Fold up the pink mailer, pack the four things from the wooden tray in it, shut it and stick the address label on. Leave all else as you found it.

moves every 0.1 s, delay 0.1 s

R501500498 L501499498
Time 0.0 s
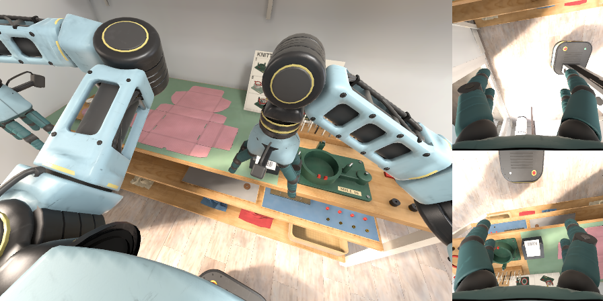C549 R521578302500600500410500544112t519434631i519566631m481566631r481434631e583555271 L387575324500600500590500456112t519566631i519434631m481434631r481566631e463529324 E526549

hold
L500499497499502501500
R500499499 L500498495498504502500
R500499499 L500496493496506503500
L501495490495509503500e506507501
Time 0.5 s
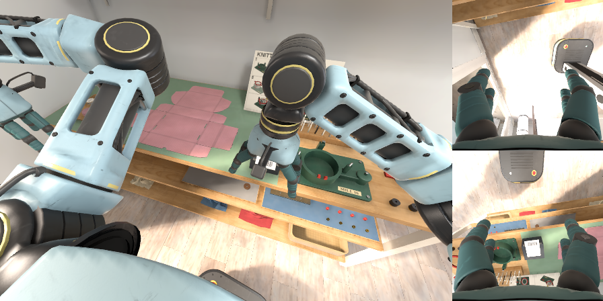C549 R520578302500600500410500544112t519434631i519566631m481566631r481434631e583555271 L387574323498600498588501452112t519566631i519434631m481434631r481566631e464530324 E526549

L501493487492513504500e507511502
L502492484490516505500e508514502
L502490482488518505500e512514501
L503488480485521505500e513517501
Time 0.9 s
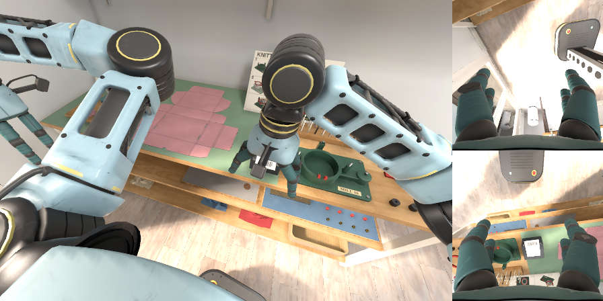C549 R520578302500600500410500544112t519434631i519566631m481566631r481434631e583555271 L387572318491599488578499438112t519566631i519434631m481434631r481566631e467533324 E526549

L504486479482524505500e515519500
L504484477480527505500e515523500
L505483476477529505500e517528499
L504481475472531504500e518532498
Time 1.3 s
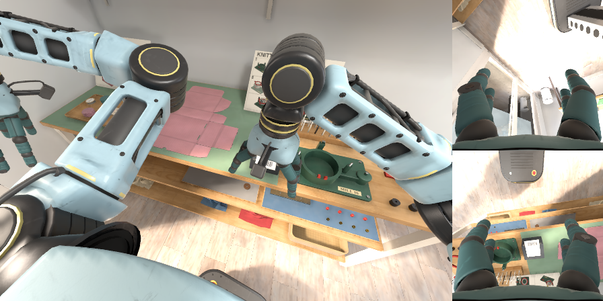C549 R520578302500600500410500544112t519434631i519566631m481566631r481434631e583555271 L388567310479593471556487418112t519566631i519434631m481434631r481566631e472540324 E526549

L502480476467533505500e520539496
L496481478461536506500e520546493
L483485484456537511500e517556490
L466492494455535518500
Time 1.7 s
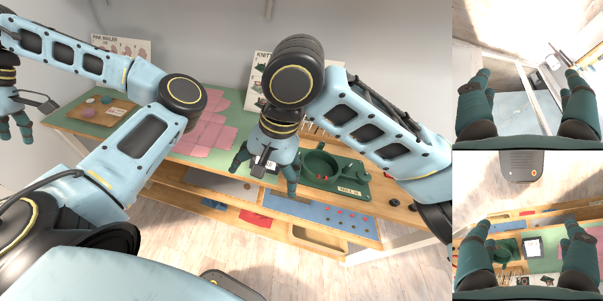C549 R520579302500600500410500544112t519434631i519566631m481566631r481434631e583555271 L386561303455573449522453414112t519566631i519434631m481434631r481566631e478555323 E526549

L451501506461531525500
L441509516471529531500e498565482
L438515521481528534500e494561479
L440518522488529535500e491558476
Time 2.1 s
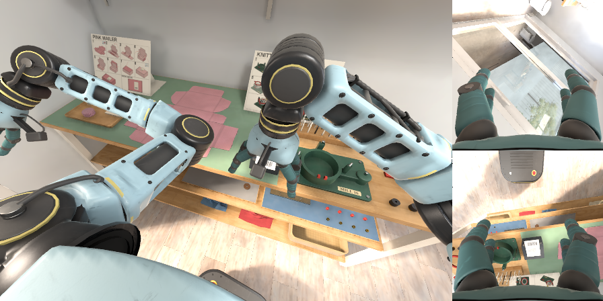C549 R520578302500600500410500544112t519434631i519566631m481566631r481434631e583555271 L367561307419531450515428432112t519566631i519434631m481434631r481566631e478576317 E526549

L445519520493530535500e488556472
L452518517497532535500e486554468
L461514511499534534500e484552464
L471509504499537533500e481550460
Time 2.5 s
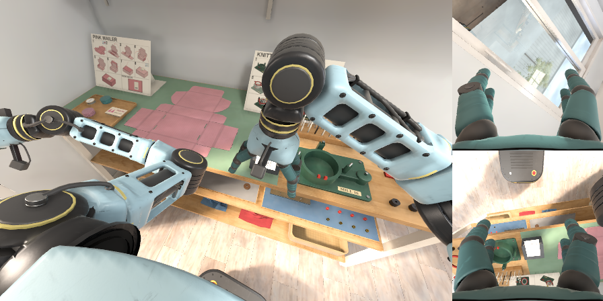C549 R520578302500600500410500544112t519434631i519566631m481566631r481434631e583555271 L348567314402491481520430431112t519566631i519434631m481434631r481566631e473595308 E526549

L482502498498538532500e479546456
L495493493496540533500e476541454
L509486494492541533500e473536453
L525479501485542535500e468532454
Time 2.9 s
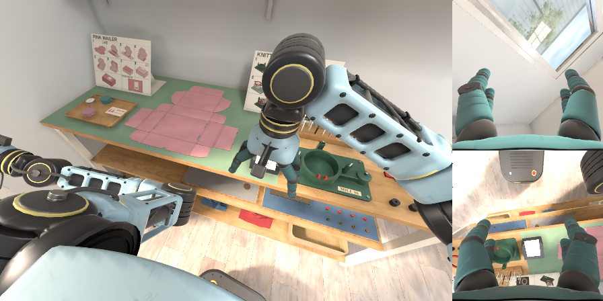C549 R520578302500600500410500544112t519434631i519566631m481566631r481434631e583555271 L345565315415455526514433427112t519566631i519434631m481434631r481566631e465609293 E526549

L542475517478543539500e463525459
L561478545473545545500e458517470
L587485587473552550500e455507490
L612493622480559547500e459497511
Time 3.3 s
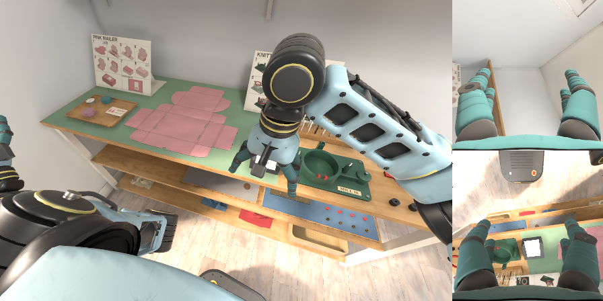C549 R521578302500600500410500544112t519434631i519566631m481566631r481434631e583555272 L365557332469440574515421441112t519566631i519434631m481434631r481566631e453616283 E526549

L631496634487563537500e468488527
L645497623491563526500e478483535
L655498602490560521500e485480537
L661504577488557521500e489479536
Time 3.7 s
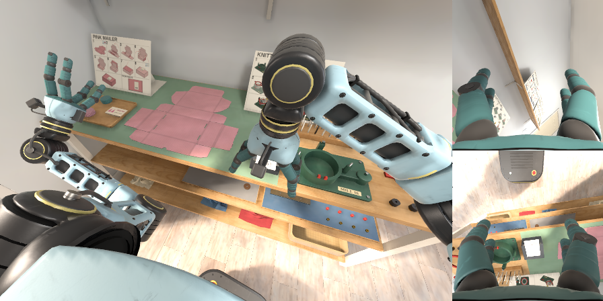C549 R521578302500600500410500544112t519434631i519566631m481566631r481434631e583555271 L413556375547451574503418444112t519566631i519434631m481434631r481566631e445611293 E526549

L662514552486554525500e490477535
L656525529485551528500
L644532510485546530500
L630531496487540530500e498473531
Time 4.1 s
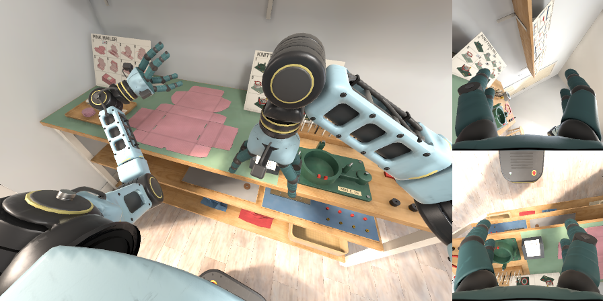C549 R520578302500600500410500544112t519434631i519566631m481566631r481434631e583555271 L468564389592482535499410457112t519566631i519434631m481434631r481566631e443603304 E526549

L617524486490533530500e502471530
L606515480494527529500e505469529
L596508476497522527500e509468527
L586506474500517526500e510467525
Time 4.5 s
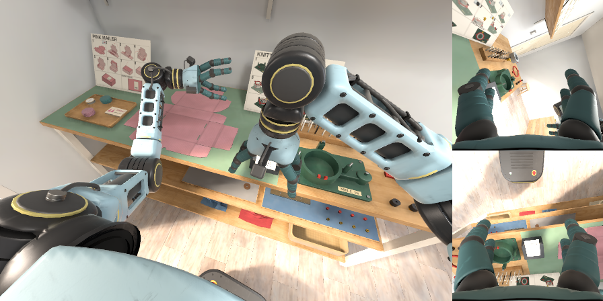C549 R520578302500600500410500544112t519434631i519566631m481566631r481434631e583555271 L507571384599516500515408463112t519566631i519434631m481434631r481566631e445594314 E526549

L575508474501513525500e510467523
L563513476503510525500e510468520
L551518479504508525500e509468518
L540523483505505525500e508469516
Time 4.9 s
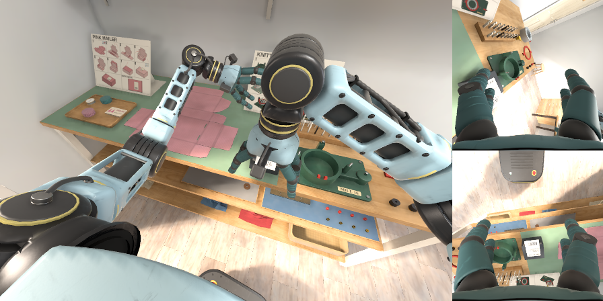C549 R520578302500600500410500544112t519434631i519566631m481566631r481434631e582555271 L530576375589545487536417457112t519566631i519434631m481434631r481566631e448583321 E526549

L530526487505503524500e506471513
L520528491505501523500e505472512
L512529496505499522500e505474510
L504529500506498521500e504475509
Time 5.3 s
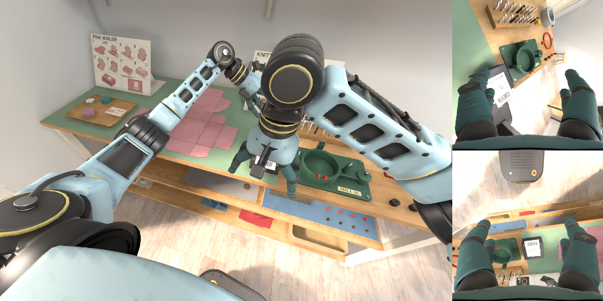C549 R520578302500600500410500544112t519434631i519566631m481566631r481434631e582555271 L539587372572568488555433451112t519566631i519434631m481434631r481566631e450574325 E526549

L498528504507497520500e503477507
L493526507507497519500e502479505
L489524509506496517500e502481505
L486521511506496515500e501483504
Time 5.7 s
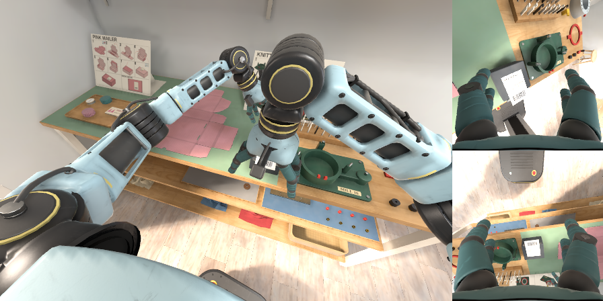C549 R520578302500600500410500544112t519434631i519566631m481566631r481434631e582555271 L537597375555583496570451449112t519566631i519434631m481434631r481566631e450567327 E526549

L485518512506495514500e501484503
L484515511506496512500e501486503
L485513510505496511500e502488502
L486510509504496509500e502490502
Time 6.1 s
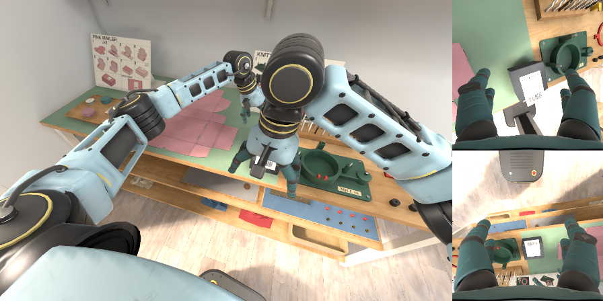C549 R520578302500600500410500544112t519434631i519566631m481566631r481434631e582555271 L531604379542591504579465450112t519566631i519434631m481434631r481566631e450562328 E526549

L487507508504497508500e502490502
L489506507503498506500
L492504505502498505500
L495502502
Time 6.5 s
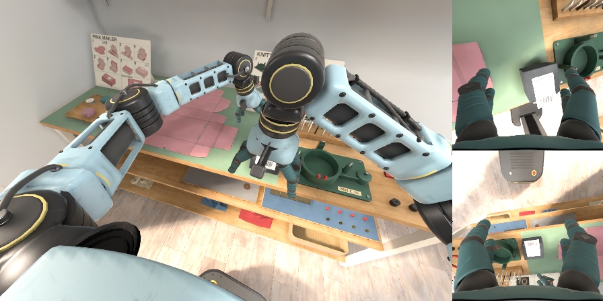C549 R520578302500600500410500544112t519434631i519566631m481566631r481434631e582555271 L527606382535593508583473452112t519566631i519434631m481434631r481566631e449559328 E526549

hold
hold
L500499499501500500500
hold
hold
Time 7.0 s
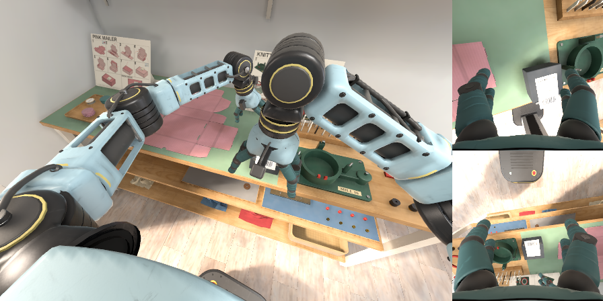C549 R520578302500600500410500544112t519434631i519566631m481566631r481434631e582555271 L527606383533594509584475452112t519566631i519434631m481434631r481566631e449559328 E526549

hold
hold
hold
L500499496
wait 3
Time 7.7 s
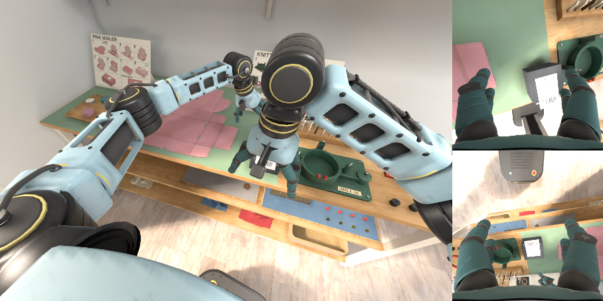C549 R520578302500600500410500544112t519434631i519566631m481566631r481434631e582555271 L526606382534594510584475452112t519566631i519434631m481434631r481566631e449559328 E526549

hold
B500502500
B500510502
B500522504
L497499500 B500533507
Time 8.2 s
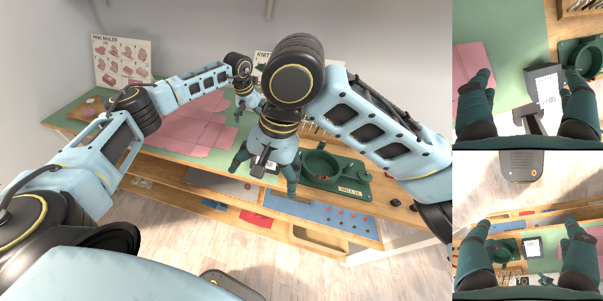C549 R520578302500600500410500544112t519434631i519566631m481566631r481434631e579555273 L526606383533594510584475452112t519566631i519434631m481434631r481566631e445559330 E526549

B500543509
B500550510
B500555511
B499557511
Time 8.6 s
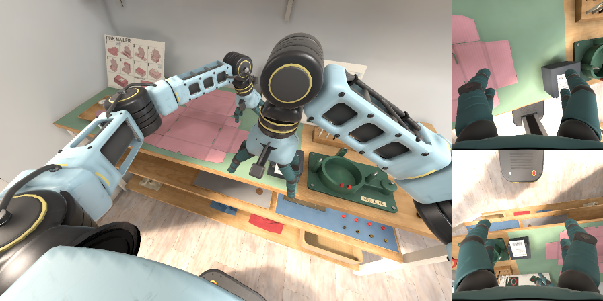C549 R520578302500600500410500544112t519434631i519566631m481566631r481434631e579555273 L527606382534594510584475452112t519566631i519434631m481434631r481566631e445559329 E526549

B499556511
B500553511
B500547510
B500539508
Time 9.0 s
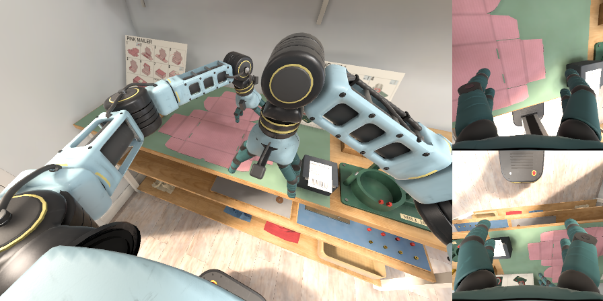C549 R520578302500600500410500544112t519434631i519566631m481566631r481434631e581555272 L527606382534594509584475452112t519566631i519434631m481434631r481566631e447559329 E526549

B500529505
B500517503
B500508502
B504508502
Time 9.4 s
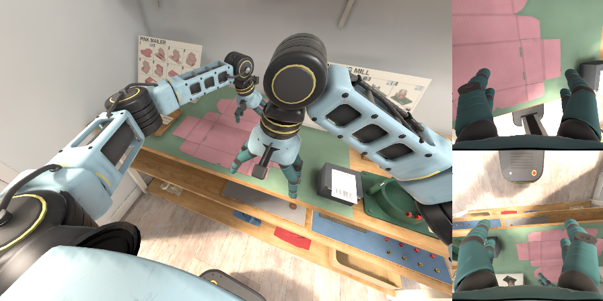C549 R521578301500600500410500544112t519434631i519566631m481566631r481434631e584555270 L528606382534594509584475452112t519566631i519434631m481434631r481566631e450559328 E526549

B509517503
B515529505
B520539508
B523547509
